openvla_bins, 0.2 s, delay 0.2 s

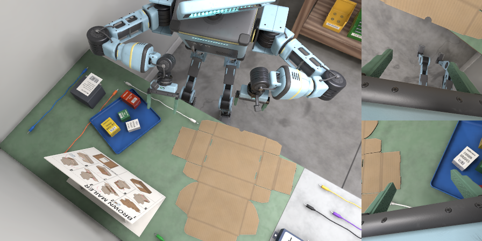R -86 -55 1238, -12 88 46, -97 -20 13, 110. L 305 -68 1223, 4 42 91, -97 -20 13, 110. Base. Camera 1232, -5 -41 -91

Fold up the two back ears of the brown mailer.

128 128 128 128 128 128 255 128 128 128 128 128 128 255 136 155 124
